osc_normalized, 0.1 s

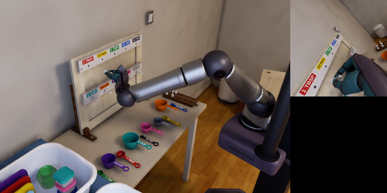R 622 370 388, 99 13 -9, 13 -99 0, 0, tips 15 38 124, 16 55 126, 7 45 63, -10 42 56, -22 41 51. Base. Camera -231 987 904, 60 -60 -52, -70 -71 1

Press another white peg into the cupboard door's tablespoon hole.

[0.012, 0.008, 0.004, 0.007, -0.007, 0.004, 1.00, 0.006, 0.006, -0.001, 0.000, 0.000, 0.000, 0.000, 0.000, 0.000, -0.006, 0.005, 0.002, 0.000, 0.000, 0.000, 0.000, 0.000, 0.000]
